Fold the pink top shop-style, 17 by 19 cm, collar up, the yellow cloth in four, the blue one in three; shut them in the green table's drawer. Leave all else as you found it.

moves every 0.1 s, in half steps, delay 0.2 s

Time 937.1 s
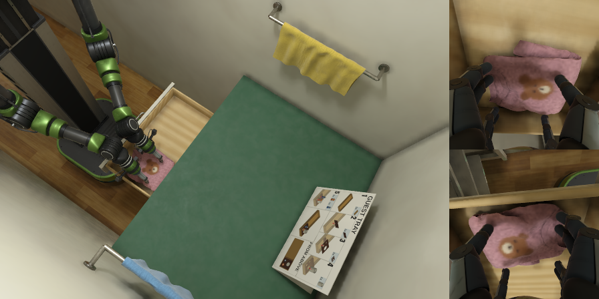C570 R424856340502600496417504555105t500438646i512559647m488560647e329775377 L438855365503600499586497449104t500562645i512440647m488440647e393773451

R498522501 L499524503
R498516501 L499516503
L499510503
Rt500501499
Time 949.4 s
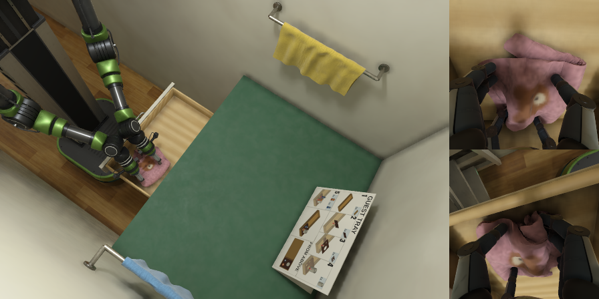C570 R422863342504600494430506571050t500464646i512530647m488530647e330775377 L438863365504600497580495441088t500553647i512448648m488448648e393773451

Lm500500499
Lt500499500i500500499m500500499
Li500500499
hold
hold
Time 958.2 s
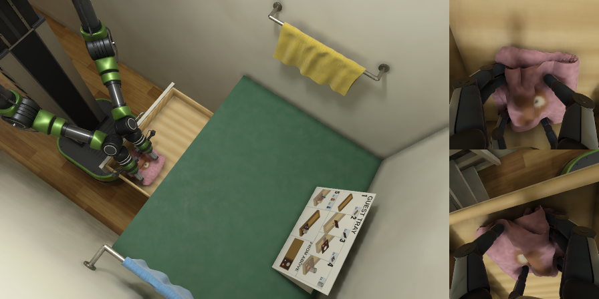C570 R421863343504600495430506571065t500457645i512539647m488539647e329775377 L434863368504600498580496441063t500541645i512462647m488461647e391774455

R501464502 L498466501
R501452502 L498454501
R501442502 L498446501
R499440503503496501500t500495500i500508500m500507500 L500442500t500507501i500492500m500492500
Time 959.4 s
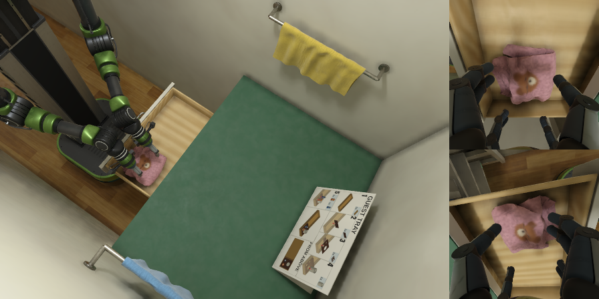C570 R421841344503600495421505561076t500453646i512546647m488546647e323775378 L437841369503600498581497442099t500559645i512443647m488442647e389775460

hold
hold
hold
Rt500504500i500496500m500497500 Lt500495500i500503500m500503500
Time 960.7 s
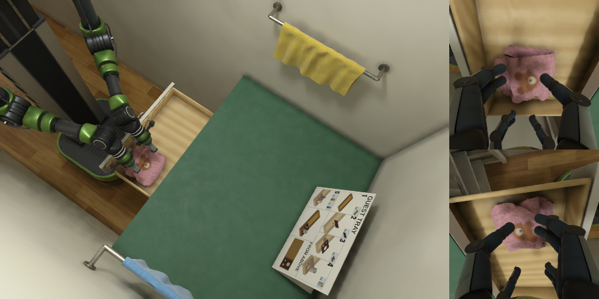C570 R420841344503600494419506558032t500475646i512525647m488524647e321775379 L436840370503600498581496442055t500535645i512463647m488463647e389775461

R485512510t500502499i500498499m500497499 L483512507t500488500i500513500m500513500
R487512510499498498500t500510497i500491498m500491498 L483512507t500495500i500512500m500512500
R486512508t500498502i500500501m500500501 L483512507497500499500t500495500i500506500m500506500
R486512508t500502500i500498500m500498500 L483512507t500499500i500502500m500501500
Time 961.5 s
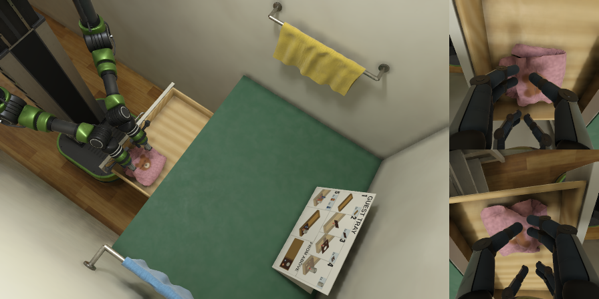C570 R416845347504600495418507557001t500492642i512511644m488509644e317775380 L430845372505600497582495443014t500515645i512485646m488484646e388775464

R486510508 L485510506t500501501i500499500m500501500
R488510507 L486510503i500497501
R490508506i500501500 L488508503499500498500
R493506505 L491506504
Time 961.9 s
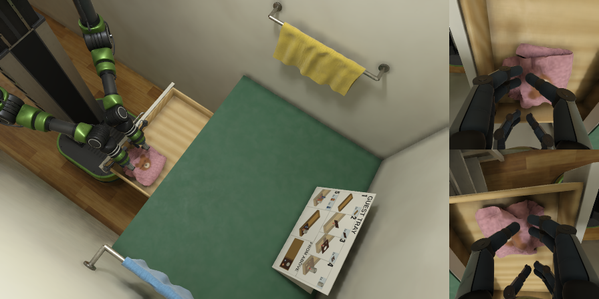C570 R414847348505600495418507556012t500485645i512514646m488514647e315775380 L428847373505600497582494443005t500511643i512489645m488489645e387775465

R495504504
L494502502
L496500502
R499500503
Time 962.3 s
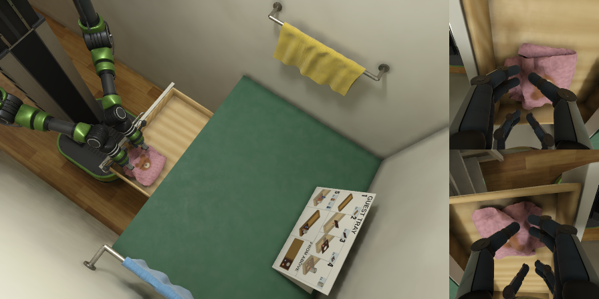C570 R413848349505600494418507556013t500484645i512514646m488514647e313774380 L427848373506600497582493443013t500515646i512485646m488486646e387775466

R497502503 L499502503
R497506503 L497504503
R494512502 L495512504
R493516503 L493518505
R493522505 L493524505
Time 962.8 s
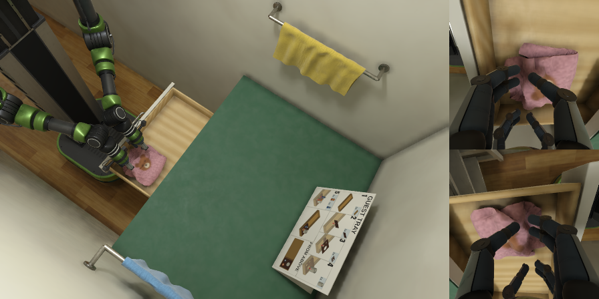C570 R412849349505600494418507556013t500484645i512514646m488514647e313774380 L426849373506600497582493443013t500515646i512485646m488486646e387775466

R493526505 L493526505
R495528504500498500500 L494526502
R496526502 L496526502
R500524500 L500524500
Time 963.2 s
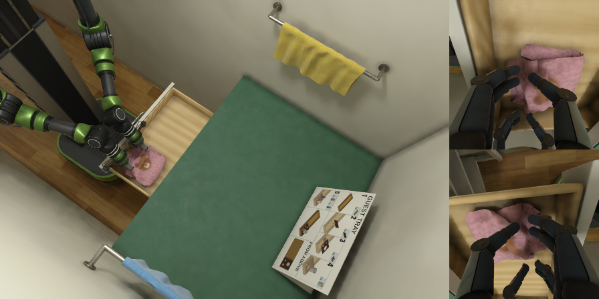C570 R411853350505600495418507556013t500484645i512514646m488514647e313774380 L426852374506600497582493443013t500515646i512485646m488486646e387775466

R504522498 L504522498
R510520494 L510520494
R516518491 L516518491
R521518487 L521518489
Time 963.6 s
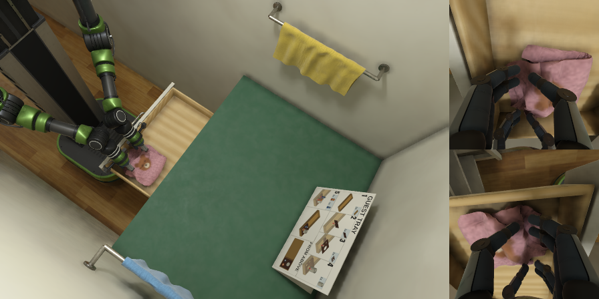C570 R411857349505600495417507556013t500484645i512514646m488514647e315775380 L425857374506600497582493443013t500515646i512485646m488486646e387775465

R523516486 L523516486
R519514488 L520516490
R516512491 L516514491
R510510494 L510510494
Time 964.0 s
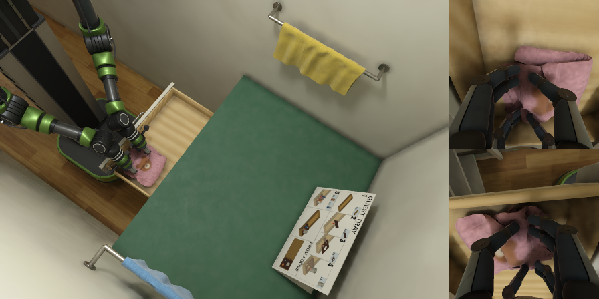C570 R415860347505600495417507556013t500484645i512514646m488514647e319775379 L429860372506600497582494443013t500515646i512485646m488486646e388775461

R506508498 L507506495
hold
R502500499t500500501 Lt500501500
hold
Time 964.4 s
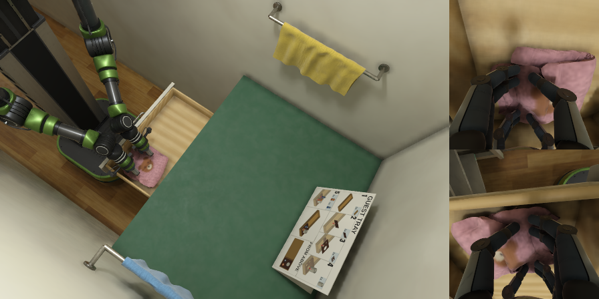C570 R417862346505600495417507556013t500484645i512514646m488514647e322775379 L431862370506600497582494443013t500515646i512485646m488486646e389774458

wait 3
R499496503t500499500 L499494503
R499490503 L499490503t500501500
R499480503t500498500 L499478503
R498470501t500494500i500504500m500504500 L500468500t500506500i500495500m500495500
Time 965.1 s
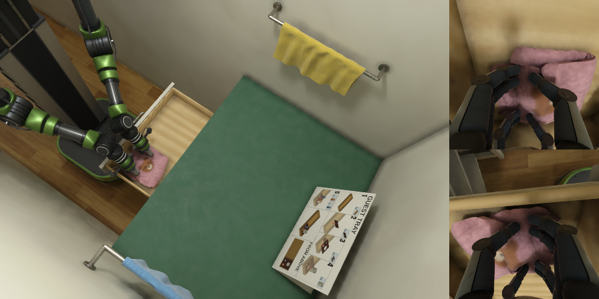C570 R417862346505600495417507556012t500485646i512515646m488514647e322775378 L431862370506600497582493443013t500515645i512485646m488486646e389774458

R500458500t500494500i500505500m500505500 L500456500t500505500
R498450501t500497500i500504500m500504500 L498446501m500495500
R498444501t500491500i500510500m500510500 L501442502t500508500i500491500m500490500
R501442502500502500500t500497500i500504500m500504500 L503440501501500502500t500504500i500495500m500495500
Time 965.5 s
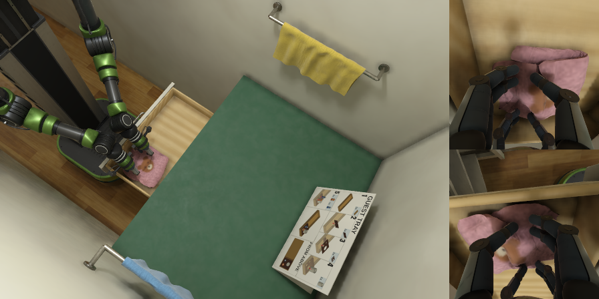C570 R417859346505600495417507556017t500482646i512516646m488516647e321775379 L431859370506600497582493443018t500518645i512483646m488484646e389775460

R504442498t500489500i500511500m500511500 L509440505t500511500i500488500m500488500
R507442497501504502500t500491500i500510500m500510500 L516442507502502504500t500509500i500490500m500490500
R511442495499504503500 L525444507t500508500
R517444493499504503500 L530446509
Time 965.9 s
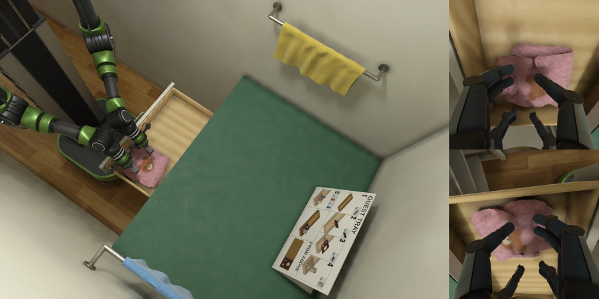C570 R417849346505600495418507556033t500474646i512524647m488524647e319775379 L432848370505600497582494443034t500526646i512475646m488475646e388775462

R517450493499504503500 L532452511503502501500
R517458493499504503500t500499500 L530460509
R511470495 L523470508
R507478497 L515480505501500502500
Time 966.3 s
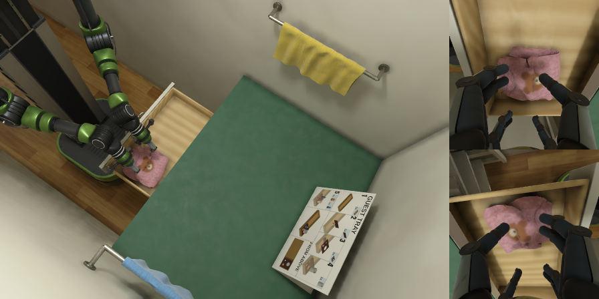C570 R420840345504600494419506558049t500466646i512533647m488533647e320775379 L436839372504600497582495442050t500534645i512467646m488467646e388775463

L508488503
hold
hold
hold
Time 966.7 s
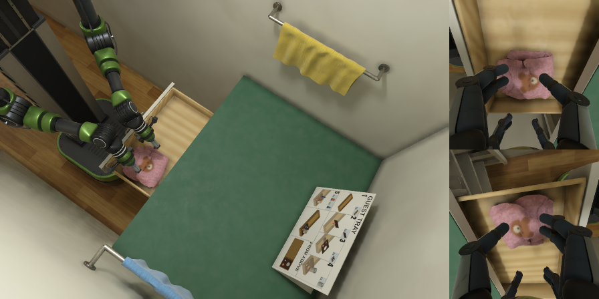C570 R421836344503600494419506559050t500466646i512533647m488533647e322775378 L440835372503600498581497442050t500534645i512467646m488467646e389775463

L504502505t500503500i500497500m500497500
L510506509500502500500t500505500i500496500m500496500
L521512515502504499500t500506500i500495500m500495500
L530520520503504501500t500504500
L536526524503506501500t500505500i500495500m500495500
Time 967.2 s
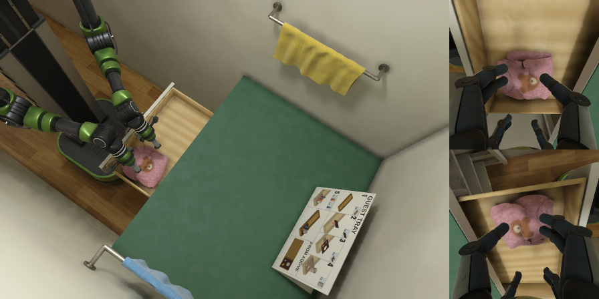C570 R421835344503600494419506559050t500466646i512533647m488533647e322775378 L440835373503600498581497442054t500536645i512465646m488465646e389775463

L537532526504506500500
L531538524504506500500t500506500i500494500m500494500
L528540521504506498500t500503500i500496500m500496500
L518544517504506498500t500504500i500495500m500495500
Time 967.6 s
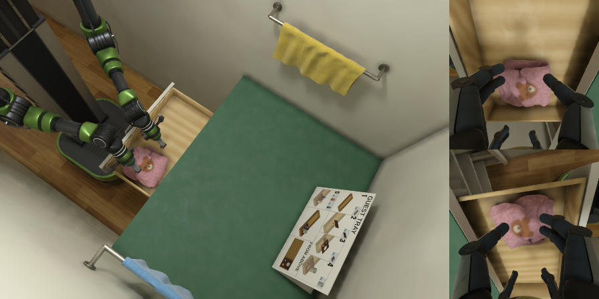C570 R421835344503600494419506559050t500466646i512533647m488533647e322775378 L446840376502600500580499439065t500542645i512460646m488460646e390775462

L512546513
L506550509
L503554507500502500500
L502558506
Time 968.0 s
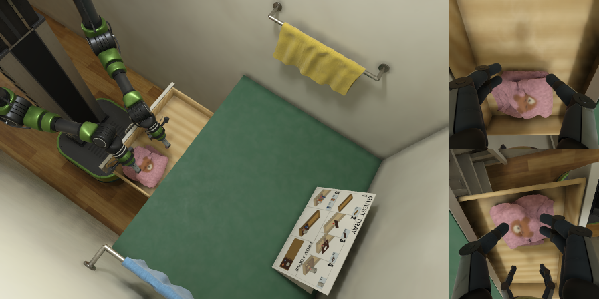C570 R421835344503600494419506559050t500466646i512533647m488533647e322775378 L450847379502600502578500437074t500546646i512455646m488455646e391775462

L502558504
L498554501
L497548499
L497538499
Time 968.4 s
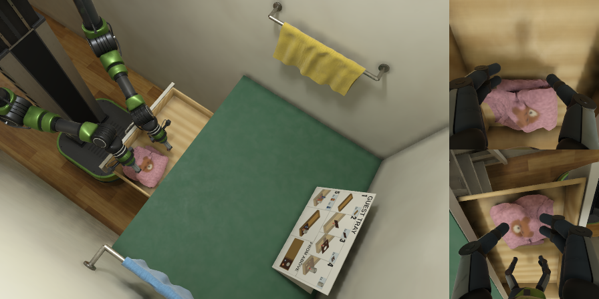C570 R421835344503600494419506559050t500466646i512533647m488533647e322775378 L450856380502600503577500436075t500547646i512454646m488454646e392774460

L497526499
L495514498
L494506496
L492500490
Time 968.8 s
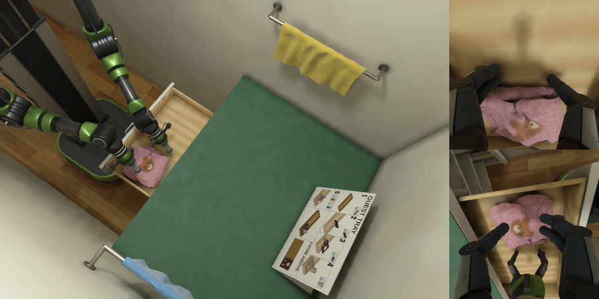C570 R421835344503600494419506559050t500466646i512533647m488533647e322775378 L450863380502600503577500436075t500547646i512454646m488454646e394774457

L490498485
L488498481
L485498480
L486498482
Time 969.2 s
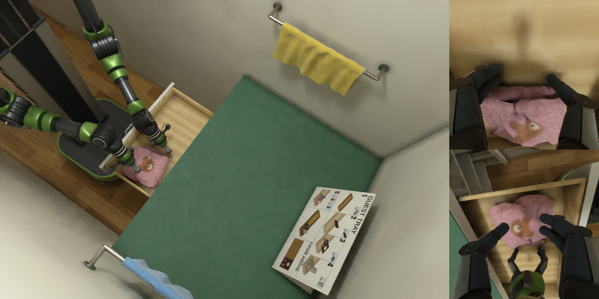C570 R421835344503600494419506559050t500466646i512533647m488533647e322775378 L449864378502600503577500436075t500547646i512454646m488454646e394774456

L486498482
L486500482
L485500480
L485500480
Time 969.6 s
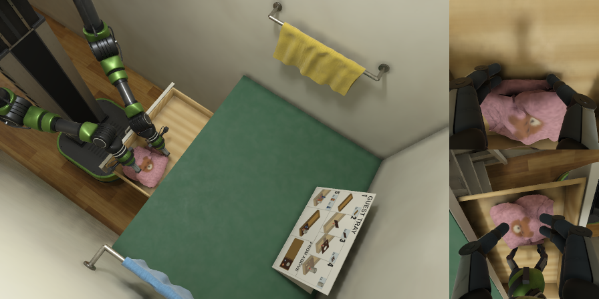C570 R421835344503600494419506559050t500466646i512533647m488533647e322775378 L447864375502600502577500436075t500547646i512454646m488454646e394773454

L487498479
L487498479
L488498481t500501500
L488500486
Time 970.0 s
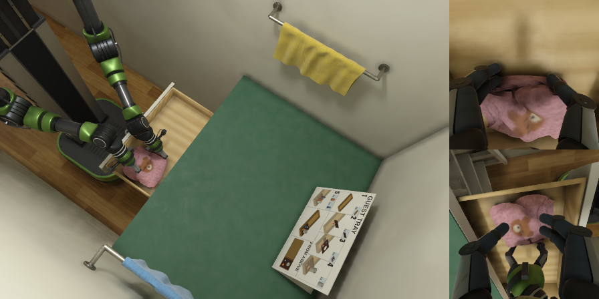C570 R421835344503600494419506559050t500466646i512533647m488533647e322775378 L445864371502600503577500436075t500547646i512454646m488454646e395773452

L491498489
hold
L497498497
hold
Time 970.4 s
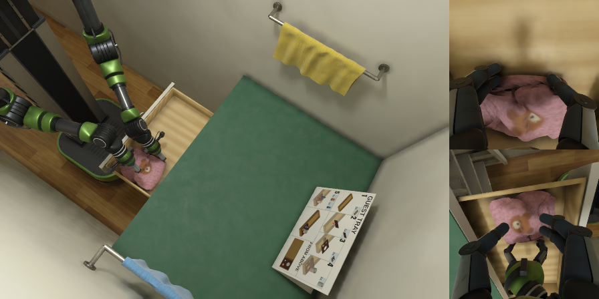C570 R421835344503600494419506559050t500466646i512533647m488533647e322775378 L443864369502600503577500436076t500547646i512454646m488454646e395772450

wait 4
L497500499
L496500495
L494498491
L493498492
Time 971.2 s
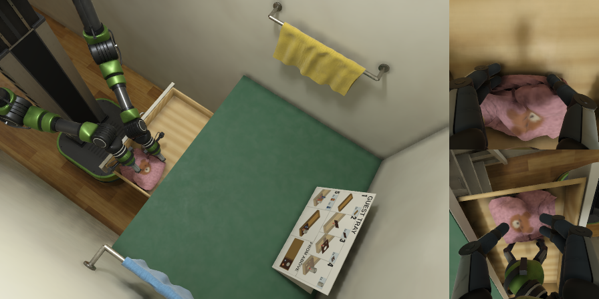C570 R421835344503600494419506559050t500466646i512533647m488533647e322775378 L443864368502600503577500436076t500547646i512454646m488454646e395772449

L493498494
hold
hold
hold
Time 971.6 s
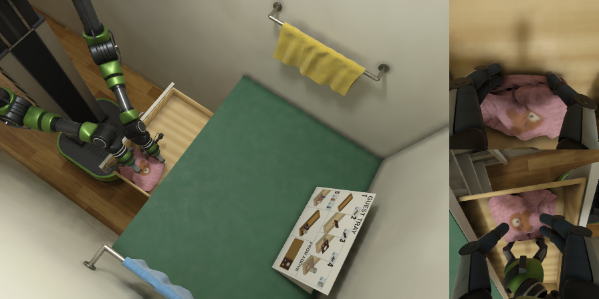C570 R421835344503600494419506559050t500466646i512533647m488533647e322775378 L442864367502600502577500436076t500547646i512454646m488454646e395772448

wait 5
L502498506
L507496512
L514490524
L520480533
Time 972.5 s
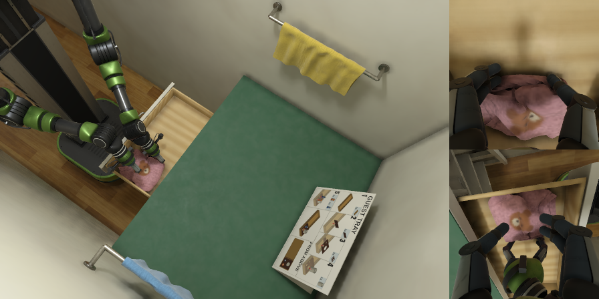C570 R421835344503600494419506559050t500466646i512533647m488533647e322775378 L442864367502600502577500436076t500547646i512454646m488454646e395772448

L522464538
L522450538498498501500
L518440538498494501500
L514436535497492499500
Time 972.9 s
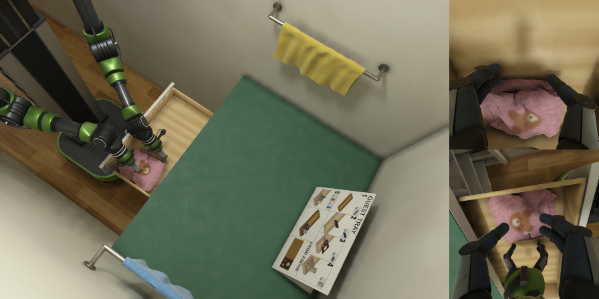C570 R421835344503600494419506559050t500466646i512533647m488533647e322775378 L445861371502600502577500436076t500547646i512454646m488454646e394773453

L513432531497492497500
L509430529497490497500
L508428525497490497500
L506428521497490497500
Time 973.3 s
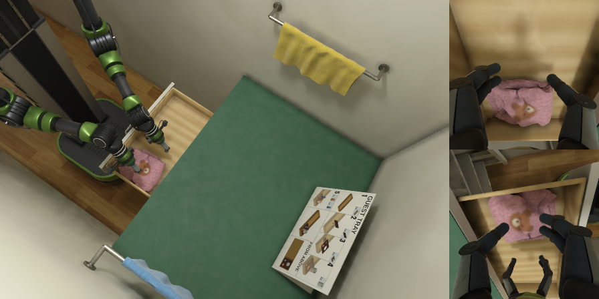C570 R421835344503600494419506559050t500466646i512533647m488533647e322775378 L448851377502600501579499439076t500547646i512454646m488454646e391774460

L505430517497490497500
L503436512497492499500
L500450506497494499500
L500464504
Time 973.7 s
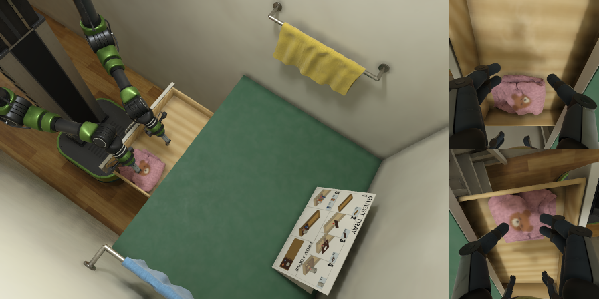C570 R421835344503600494419506559050t500466646i512533647m488533647e322775378 L449840380504600499583496444076t500547646i512454646m488454646e389775465

hold
L500490500
hold
hold
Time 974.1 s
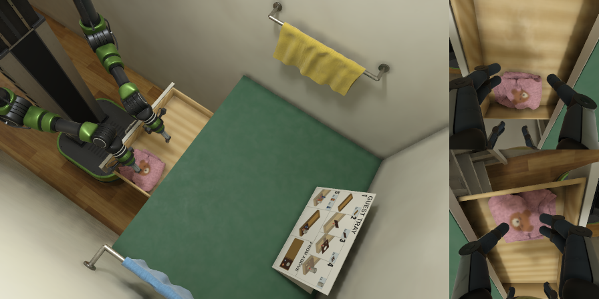C570 R421835344503600494419506559050t500466646i512533647m488533647e322775378 L450833381504600498584495446076t500547646i512454646m488454646e388775466

hold
R500498500t500501500m500499500 L500498500499500498500t500499500
R501498497497500499500t500505499i500497499m500496499 L506496500498500496500i500501500m500501500
R504496494t500502500i500498500m500498500 L514492497494500491500
R505496491495498498500t500506499i500496500m500496500 L522486495493502488500
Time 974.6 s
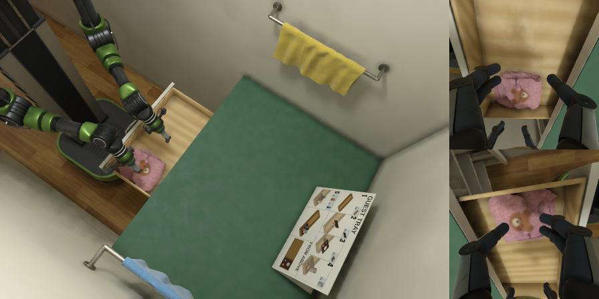C570 R421835344503600494419506559050t500466646i512533647m488533647e322775378 L450832381504600498584495446076t500547646i512454646m488454646e388775466

R510492487494498496500t500499500i500499500m500500501 L531480492491504482500t500499500
R514492486491496495500t500499500 L541474490490506476500m500501500
R516490481491496495500m500501500 L549468487488508470500i500501500
R519488477489494494500 L557460486486510467500
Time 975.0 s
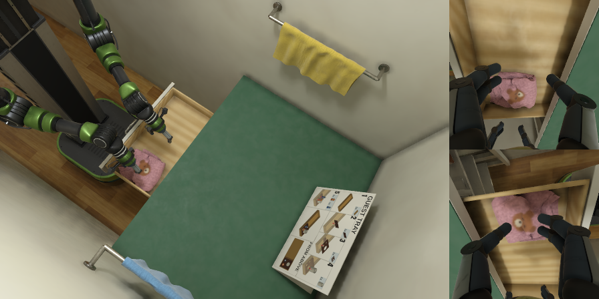C570 R423835342504600492419508558042t500471645i512530646m488530647e323775378 L453831380511599494583488445075t500547646i512455646m488455646e388775466

R521484472486494493500 L561450486486512460500t500499500
R525482470486494493500 L565442484486514456500m500501500
R526480468484494492500 L562434483487516453500t500496500i500504500m500504500
R529476465481492490500 L559428485489516451500t500499500i500501500m500501500
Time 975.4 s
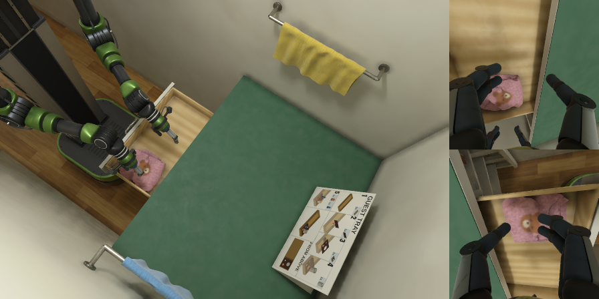C570 R426833338507599486418514555045t500469645i512530646m488530647e324775378 L463825377528595486576470443074t500546646i512455646m488455646e387775468

R533472459478490489500 L554424484490518450500t500496500i500503500m500503500
R534470456477490490500 L549422487493518451500t500501500i500500501m500500501
R535466453475490491500 L542420485495520450500t500501500i500500501
R537464453474490489500 L535420486499520449500t500501500i500501500
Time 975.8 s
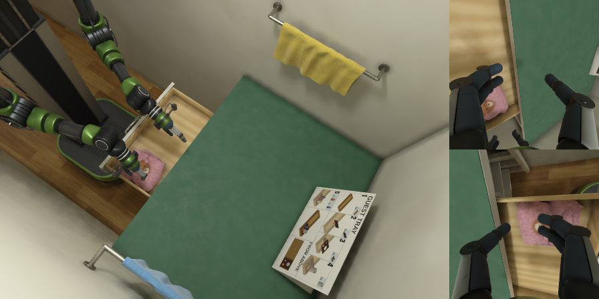C570 R431830332513596477417523550045t500469645i512530646m488530647e326775378 L474813374550583476559447439069t500544646i512457646m488457646e386775469

R539462452474488489500 L528418484501522450500i500501500
R537460453472488490500 L522420485503522449500t500499500i500500499
R535458453472488490500 L515420483507522449500t500495500i500502500m500503500
R535456453472490490500 L510420483509522449500t500499500i500501500m500501499
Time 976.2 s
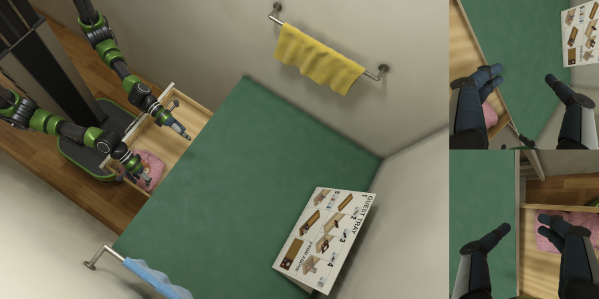C570 R436825325519592466416533542045t500469645i512530646m488530647e329775377 L480801371566568469538434435069t500544646i512458647m488457647e386775470

R534454456470490491500 L505422481514520449500t500497500i500503500m500503499
R535452458470490491500 L501424482516520448500t500501500i500501500m500500499
R533452459471488492500 L497428482518520449500i500499500
R533450459471488492500 L494432481520520449500i500499500m500500501
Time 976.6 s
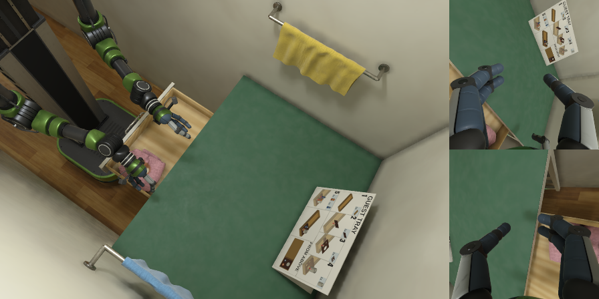C570 R444817315527583451415545529045t500469645i512530646m488530647e332775376 L483786368580546462506430429065t500541646i512459647m488459647e385775471

R532450461471488492500 L492438480523520450500
R531448464471490492500 L489442479525518451500t500499500i500501500m500501500
R529448466469490493500 L485448480529516449500
R529448466469490493500 L484454481532516450500
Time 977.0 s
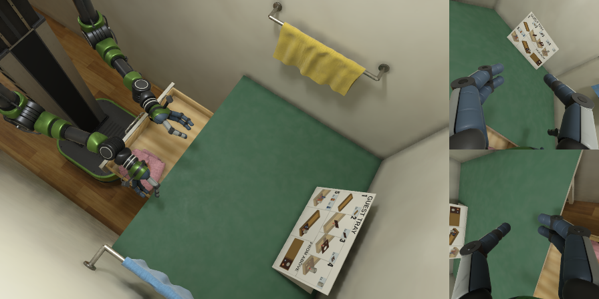C570 R449809308534573440416552515045t500469645i512530646m488530647e335775374 L483775364586526456478441422066t500542646i512459647m488459647e386775470

R528446467469488493500 L484460481533514450500
R527444470470488495500 L484466483534514451500m500501500
R525444470470488495500 L487472484537512453500t500499500i500501500
R525444472468490496500 L487478484539510454500
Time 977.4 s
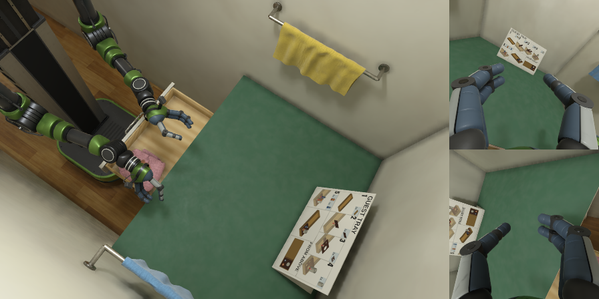C570 R455800302540560431417556501045t500469645i512530646m488530647e338774373 L481766360587509451457464417064t500541646i512460647m488460646e386775470

R526444474467490494500 L490484485541508453500t500496500i500503500m500503500
R525444477467490494500 L491490489542508455500t500499500i500501500m500501500
R524442479468488496500 L494494491545506456500i500501500
R525442481468488496500 L498498494545504456500
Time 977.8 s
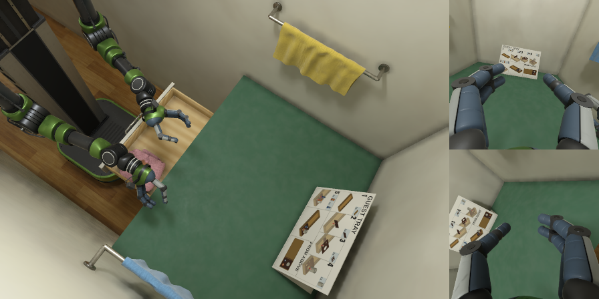C570 R459791297546546424419557486045t500469645i512530646m488530647e340774371 L479762357584496447446496416062t500540646i512461647m488461646e387775469

R524442484468488496500 L498500496547502455500
R522444485468488496500 L502504499547500457500t500499500i500501500m500501500
R521444487466490497500 L505506502548498459500
R521442487466490497500 L509508505548498459500
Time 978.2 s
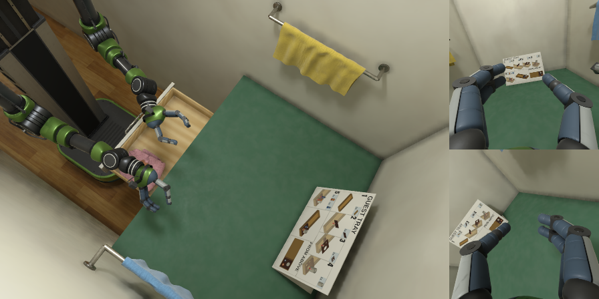C570 R464781293552531421422555470045t500469645i512530646m488530647e343773370 L478762356581489442448532421061t500539646i512462647m488462646e388775468

R520442490466490497500 L509508507548496459500i500501500
R519444492467488498500 L509504507548494459500
R520446496467488498500 L509500505546494460500t500499500i500501500m500501500
R519446499467488498500 L507496506545494458500
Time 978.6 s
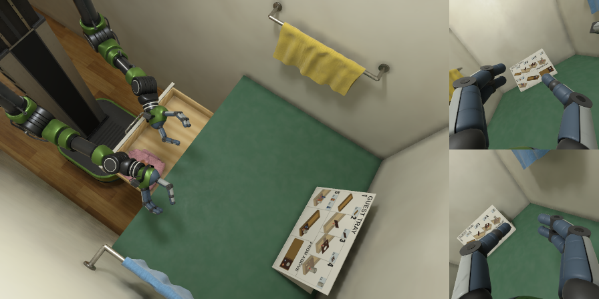C570 R468772291557515419425549455045t500469645i512530646m488530647e346773368 L479763356578485439460563434059t500539646i512462647m488463647e388775467

R519448499466488497500 L506492504545494456500t500496500i500503500m500503500
R517450500465488499500 L503490503545492456500t500499500i500501500m500501500
R516450502465488499500 L501484502545492456500t500496500i500503500m500503500
R517452506465488499500 L499482503545492456500t500501500i500501500m500501500
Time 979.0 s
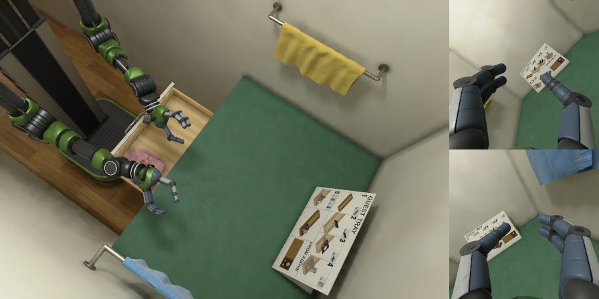C570 R471764290562501422428541444045t500469645i512530646m488530647e348772365 L481763356577483438478584450058t500538646i512463647m488463647e389775466

R516454508465486499500 L499478503544492454500t500501500
R515454509463486500500 L496476502542490455500t500501500
R513456510463486500500 L492474501542490455500
R513460512463486500500 L489472500542488455500t500499500i500501500m500501500
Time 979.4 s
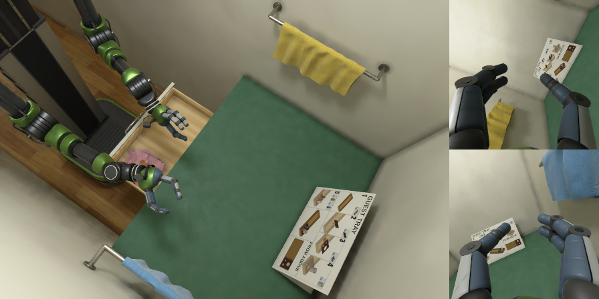C570 R475755291568484429433527430045t500469645i512530646m488530647e351771363 L481760357574479436506597476054t500536646i512465647m488465647e390775465

R512462514465486499500 L487470501542486455500
R512462514465486499500 L486466502540486456500
R511466517464486502500 L484464504540484456500t500499500
R510468520464486502500 L482464509538482456500
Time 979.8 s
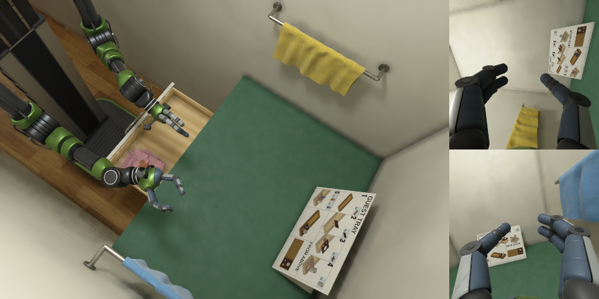C570 R477747293573470439439511421045t500469645i512530646m488530647e353769360 L480756356572476435532595501054t500536646i512465647m488465647e390775464

R508472520464484502500 L480464515539478458500t500499500i500501500
R506474521464484502500 L475464519537474459500
R506478521464484502500 L470468527536470462500t500499500m500501500
R504480520466484501500 L464474534534468462500
